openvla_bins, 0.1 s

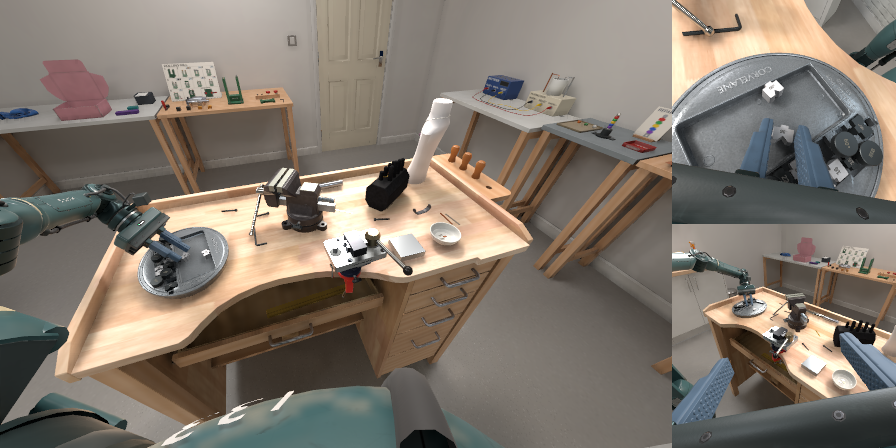R 403 -27 233, -82 -13 55, 45 -75 49, 110. L -402 73 632, 71 61 36, -19 65 -74, 24. Base. Head 14 41. Camera 781, 0 -75 -66

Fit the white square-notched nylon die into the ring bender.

128 128 128 128 128 128 255 128 128 128 128 128 128 55 128 128 128 128 128
